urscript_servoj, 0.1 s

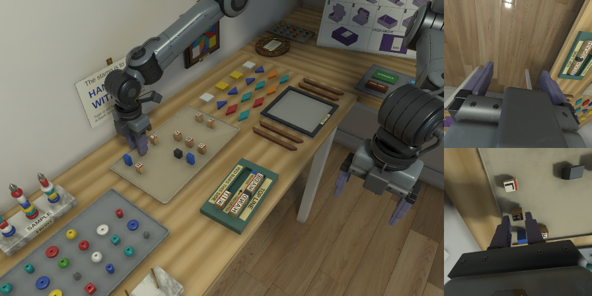R joints -1 4 16 71 -12 -71 -6, 384 -362 42, 0 0 -100, -3 100 0, 30. L joints -15 -9 12 115 -35 -100 21, 330 240 216, 0 0 -100, 0 -100 0, 94. Torso joints 772. Base. Camera 778 247 725, -56 -43 -71, -60 80 -1
servoj([-0.0179, 0.0649, 0.2776, 1.2448, -0.2011, -1.2371, -0.1130]) # right
rq_move(174) # right
servoj([-0.2660, -0.1582, 0.2035, 2.0046, -0.6040, -1.7403, 0.3583]) # left
rq_move(0) # left
set_torso([0.772])
set_base([0.000, 0.000, 0.0000])

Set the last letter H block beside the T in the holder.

servoj([-0.0100, 0.0697, 0.2722, 1.2144, -0.1972, -1.2143, -0.1147]) # right
